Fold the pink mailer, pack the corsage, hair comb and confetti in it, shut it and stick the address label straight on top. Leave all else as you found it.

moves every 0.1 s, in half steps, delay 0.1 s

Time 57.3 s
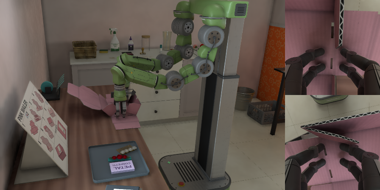C521 R479663647499600500510500401029t519477647i518522646m482523647r482477646e543611688 L475665599500600500523500403031t519523647i518476646m482477646r482523646e550617606

R510504493500484500500
Ri500502500
hold
R492500506 Li500505502
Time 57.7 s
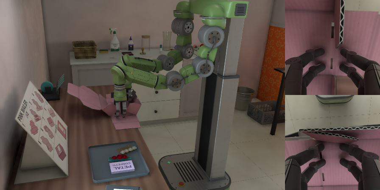C521 R481664646499600500521500402030t519477647i518522646m482523647r482477646e544612688 L475665599499600500523500403031t519523646i518476646m482478646r482523646e550617606

R476496515
R458494528
R446492542 Lt499496500r500499501
R446492554
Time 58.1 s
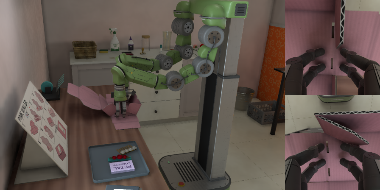C521 R473663651500600500521500402031t519477647i518524646m482523647r482477646e540611689 L475665599499600500523501403029t519522646i518477646m482478646r482524646e550617606

R453490564i500499500
R463494562
R472494550
R484498529 Lt500499499
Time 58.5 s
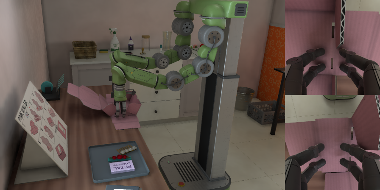C521 R465661664500600499521499402031t519477647i518523646m482523647r482477646e535610692 L475665599499600500523500403028t518521647i518477647m482478646r482524647e551617606

R494498512 Lr500498500
hold
Lt500502500i500504501
Lt500503501
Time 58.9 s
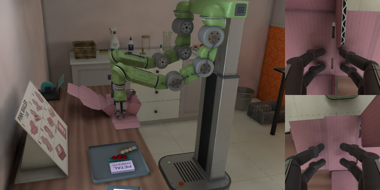C521 R464661666500600500521500402030t519477647i518523646m482523647r482477646e535610693 L475665599499600500523501403026t518520646i518478646m482478646r482525646e551617606

Lr500496501
R499502496 Li500503502
R496502495 Lt501502501
R496502495
Li500502501r500495500
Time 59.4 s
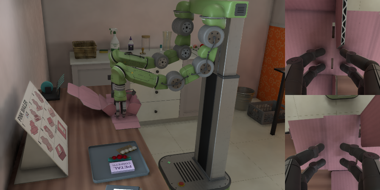C521 R464661665500600500521500402030t519477647i518523646m482523647r482477646e535610692 L475665599498600500523500403028t519522646i518478647m482478646r482524647e551617606

Lt500502500
hold
R499500498500498500500
R491500501498486501500 Lt500503501
R481502504498468504500
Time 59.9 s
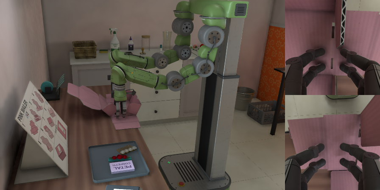C521 R463661665499600499525499403030t519477647i518523646m482523647r482477646e534610692 L475665599498600500523500403030t519523646i518477646m482478646r482524647e551617606

R470504507498448507500 Lr500495500
R463504510496434508500
R455502510496428505500 Li500502502
R451502508497426502500
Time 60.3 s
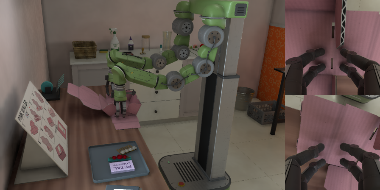C521 R455662668496600495564499423030t519477647i518523646m482523647r482477646e530612693 L475665599499600500523500403030t519523646i518477646m482478646r482524647e551617606

R445504503500430493500
R444506494503436488500 Lr500494500
R454502471505446486500
R476502450505462489500 Lt500503501
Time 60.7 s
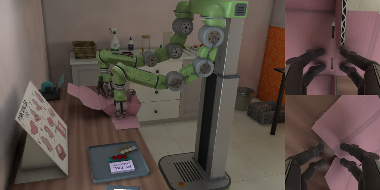C521 R445663666506600496591493460030t519477647i518523646m482523647r482477646e514604690 L475665599499600500523500403030t519523646i518477646m482478646r482524647e551617606

R505502456503502498500 Lt500503501
R530502476501542509500e539530499 Lt500503501
R540502491499562513500e561548510 Lt499503502
R541500492499568513500e561540510
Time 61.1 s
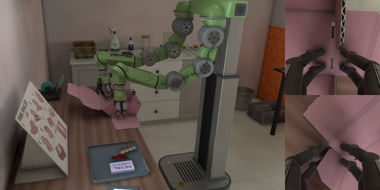C521 R449663660503600497582496443030t519477647i518523646m482523647r482477647e519607688 L475665599499600500523500403030t519523646i518477646m482478646r482523647e551617606

R539500489500568510500e554524505 Li500502502e511512502
R535498484501570509500
R528494474501570504500 Lr500499500
R522488469500568500500
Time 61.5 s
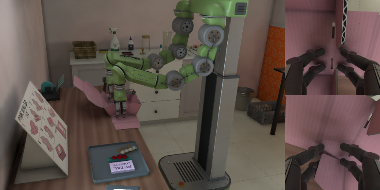C521 R456662657494600498544500410030t519477647i518523646m482523647r482476647e529611688 L475665599499600500523500403030t518523647i518478646m482478646r482519647e550617606

R523484461500550497500r500502500 Lr500501500
R529482454501526494500 Lr500502500
R529482449r500504500 Li500501502r500503500
R527488446r500505499
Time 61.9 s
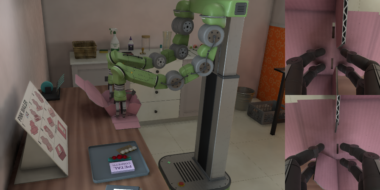C521 R461659650496600499522500402030t519477647i518523646m482523647r482474647e530608686 L475665599500600500523500403030t518523647i518478646m482478646r482519646e550617606

R515496442 Lt500502501i500500502r500503500
R504500440r500505499
R494506440496500498500r500505499
R489514444492500499500
